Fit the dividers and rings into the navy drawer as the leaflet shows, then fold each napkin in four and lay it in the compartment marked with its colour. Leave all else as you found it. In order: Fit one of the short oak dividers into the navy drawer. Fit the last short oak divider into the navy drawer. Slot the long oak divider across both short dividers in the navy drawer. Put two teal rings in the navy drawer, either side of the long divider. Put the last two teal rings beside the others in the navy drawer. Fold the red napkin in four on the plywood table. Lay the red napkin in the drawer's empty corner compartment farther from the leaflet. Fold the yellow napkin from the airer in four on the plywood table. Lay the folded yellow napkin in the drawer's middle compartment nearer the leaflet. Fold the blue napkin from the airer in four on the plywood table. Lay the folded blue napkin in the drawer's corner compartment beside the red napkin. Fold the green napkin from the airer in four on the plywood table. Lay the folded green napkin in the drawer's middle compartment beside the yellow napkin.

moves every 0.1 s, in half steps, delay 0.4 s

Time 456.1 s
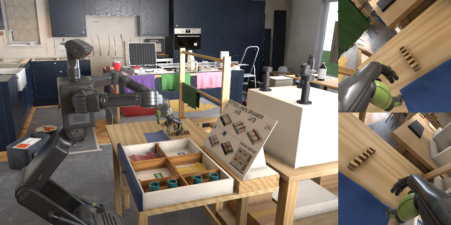C516 R508658683490599497594511531038t515520625i523573626m507573625r490540566l479539559e477584605 L490657737490599496406489469038t515480624i524427626m506427626r490460566l478461559e406585766

R497498507502482498500 L486498486500518498500
R497498507502478498500 L485498482500522498500
R495498511502472498500 L480498477499528496500
R496498513504468497500 L478498475499532496500
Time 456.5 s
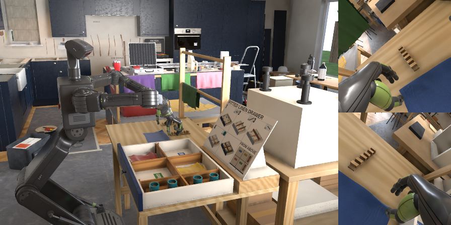C516 R508657684491600497593510535038t515520625i523573626m507573625r490540566l479539559e477584604 L489657736491599497404490473038t515480624i524427626m506427626r490460566l478461559e405585767

R496496513504466497500e499494492 L476498473499534496500
R495496511503466495500 L478498471499534496500e485496510
R496494513503466495500 L478498471499534494500e483490510
R498496512504466497500 L478496473499534494500e483492510
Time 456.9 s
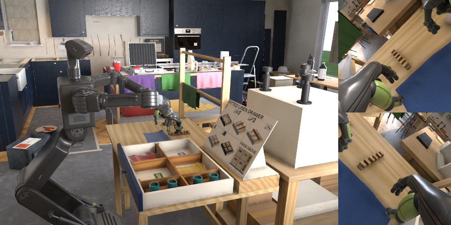C516 R507657686493600497584508553038t515520625i523573626m507573625r490540566l479539559e477584602 L485657732492600499401492493038t515480624i524427626m506427626r490460566l478461559e402585769

R495500511502466498500 L474502473499534496500
R496494513504466497500 L478494473499534496500
R496496513504466497500 L478498473499534496500
R498496512503466495500 L478498473497534496500
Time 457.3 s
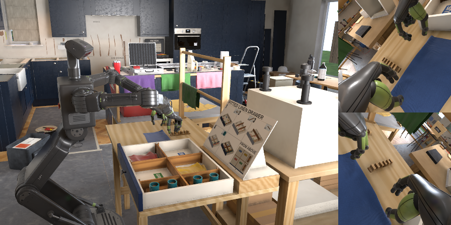C516 R507656689496600497566504575038t515520625i523573626m507573625r490540566l479539559e477584601 L480656725496600500402496521038t515480624i524427626m506427626r490460566l478461559e398584771

R494500513503466495500 L480502473497534496500
R490504516504466497500 L482504472499534496500
R488510518502464500500 L486510470500534498500
R484516518500464500500 L492516469500534500500
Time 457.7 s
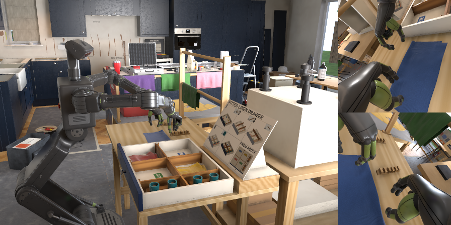C516 R506655692499600499548501588038t515520625i523573626m507573625r490540566l479539559e477585600 L477655720499600500410499543038t515480624i524427626m506427626r490460566l478461559e396585773

R483520521502464500500 L495518468500534500500e519514489
R483520521502466500500 L494520469498536498500e520516487
R481520521502466500500 L494518469498536498500e518522487
R481520521500464498500 L494518471500534500500e520530485
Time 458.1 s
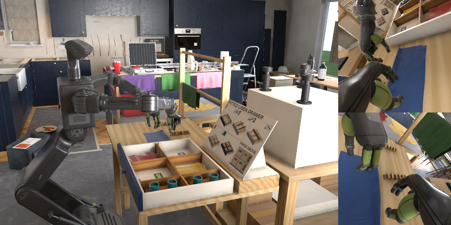C516 R504656696500600500523500597038t515520625i523573626m507573625r490540566l479539559e477591603 L474657714500600500423500564038t515480624i524427626m506427626r490460566l478461559e397588772

R481520521500464500500 L494518471500534500500e522530483
R483520521502466500500 L494520471500534498500
R484524518502472500500 L494522473500532498500
R484526516500476498500 L497524476500528500500
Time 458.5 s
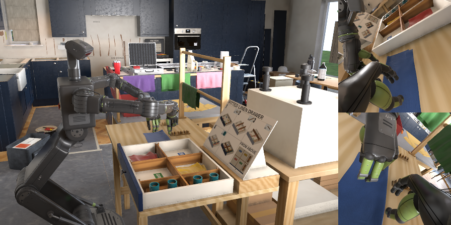C516 R501660701500600501498499600038t515520625i523573626m507573625r490540566l479539559e476598608 L473661707500600499442501582038t515480624i524427626m506427626r490460566l478461559e401592770

R488528512500484498500 L499526482500522500500
R491528507500492500500 L500528488500516500500
R494520503 L499522492500510500500
R496512503 L499514496500506500500
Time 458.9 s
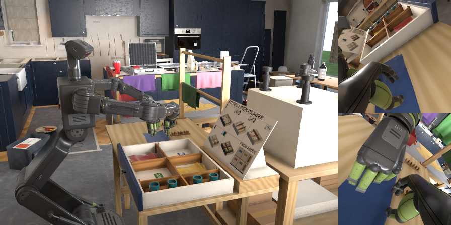C516 R497666705500600502474498597038t515520625i523573626m507573625r490540566l479539559e474604615 L472666701500600498465502594038t515480624i524427626m506427626r490460566l478461559e405598766

R498506500
R498504500
L498502498
hold
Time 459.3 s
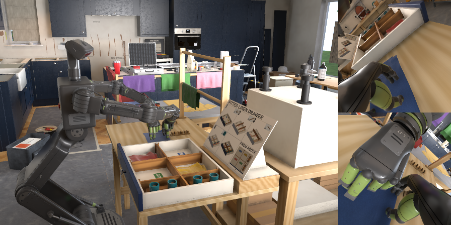C516 R496669706499600502472498596038t515520625i523573626m507573625r490540566l479539559e473607618 L472669700500600498472502596038t515480624i524427626m506427626r490460566l478461559e407602763

Rt500499500i500501500 L500502500t500501500
R498506500 L502506502500502498500
R500512500 L505510503
R500516500500502500500 L505514503500502500500
R498518500e499500504 L504516501
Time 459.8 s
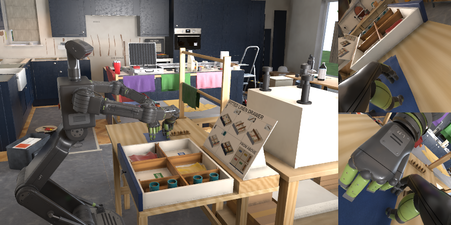C516 R496670706499600502473498596038t515520625i523573626m507573625r490540566l479539559e473607618 L473670700500600498472502596038t515480624i524427626m506427626r490460566l478461559e407602763

R498516498 L502514500500502500500
R500510498 L500510500
hold
Lt499500500
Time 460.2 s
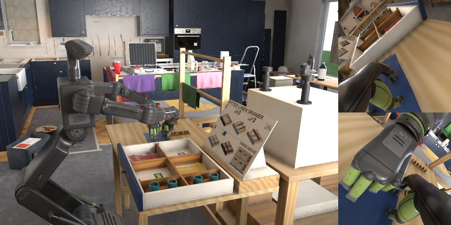C516 R496673707499600502473498596039t515520625i523574626m507573625r490540566l479539559e473608619 L474672701500600498473502596038t515480624i524427626m506427626r490460566l478461559e408604762

hold
Rt499500500 Li500499500
Rt499506500i500494500m500495500 L498508500t499495500i500506500m500506500
R500512498 L498512500
R500514498i500494500m500495500 L498514500i500506500m500506500
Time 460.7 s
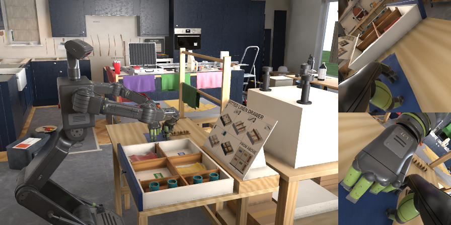C516 R496673707499600501473498596039t515520625i523574626m507573625r490540566l479539559e472608619 L474673701501600498474502596039t516480624i524427626m506427626r490460566l478461559e408605762

R498516500t500506500i500494500m500495500 L498516500t500495500i500507500m500506500
Ri500494500m500495500 Lt500495500i500507500m500506500
Rt500501500i500494500m500495500 Lt500495500i500507500m500506500
Ri500494500m500495500 Lt500494499i500508499m500506499
R498514498i500494500m500495500 L496514503t500493499i500508499m500506499
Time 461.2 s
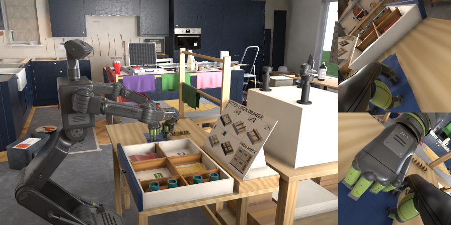C516 R496673707500600501474499596028t515523625i524565626m506566625r490540566l479539559e472608620 L474673700501600498474502596028t515477625i524434626m506435626r490460566l478461559e408605762

R498514498i500493500m500495500 Lt500494500i499507500m500506500
Ri500493500m500495500 Li499506500m500505500
Ri500493499m500495500 Lt500495500i500503500m500505500
R497512496i500492499m500495500 L496512503t501494500i500500499m500505500
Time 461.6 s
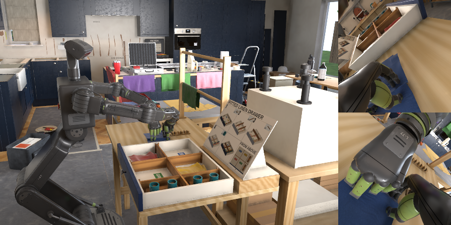C516 R496673707500600501474499596022t515522625i524559626m506561625r490540566l479539559e472608620 L474673700501600498474502596017t515474624i524441626m506442625r490460566l478461559e408605762

Ri500493498m500494499 Lt501493500m500505500
R498510498m500494500 L496510501t500493500m500505500
R498508498m500495500 L496508499t500492499m500504500
Rt500506499i499500500m499500500 Lt500491499
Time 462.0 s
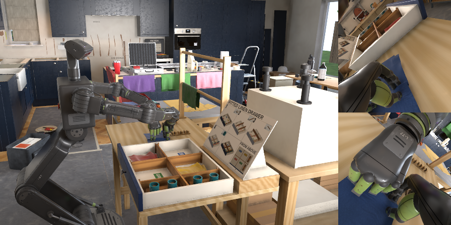C516 R496673707499600501474498596016t515522625i524552626m507554626r490540566l479539559e472608620 L474673700501600498474503596008t515469625i524444626m506448625r490460566l478461559e408605762

R499506496t501515497i498497499m499497498r500500499 Lt501494499m500501499
Rt501522495i497493497m499494496r500500497l500500497 L496506501t501488496i499504499m499505497r500500499
Rt502523493i497490496m499492495l501500497 Lt502480493i498508497m499509495r500500497l501500497
Rm500493496r500500497 Lt503476491i498510497m498512494
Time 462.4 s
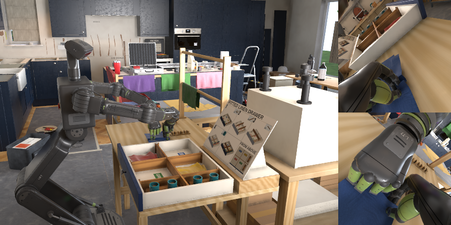C516 R496673707499600501473498596011t515523625i524548625m506549625r490540566l479539559e472608620 L474672701501600498474502596003t514466625i524444625m506452626r490460566l478461559e408605762

Rr500500497l501501498 Lr500500497
Rt501518494i496491496m500492496l501500498 Lr500500497l500500498
Rt501520494m497491496r500500497l500500498 Ll500500498
Rl500500498 Li499506497r500500497l500499498
